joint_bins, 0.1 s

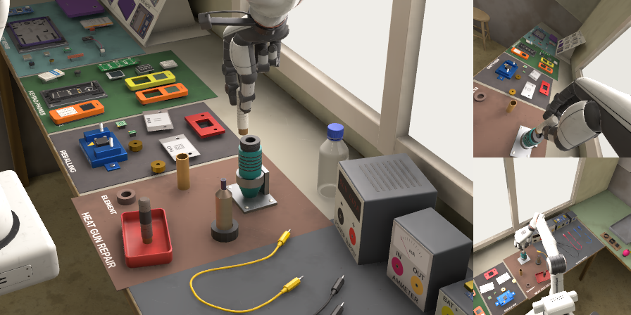R joints 24 16 89 6 100 -137, 571 -84 223, 0 0 -100, 26 96 0, 9, tips 21 49 176, 34 80 178, 8 78 177, -15 61 80, -31 59 73. Torso joints 507. Camera -26 -1165 844, 41 75 -52, 88 -48 -1

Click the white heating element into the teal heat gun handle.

128 130 126 128 127 127 0 128 128 128 128 128 128 128 128 128 128 128 128 128 128 128 128
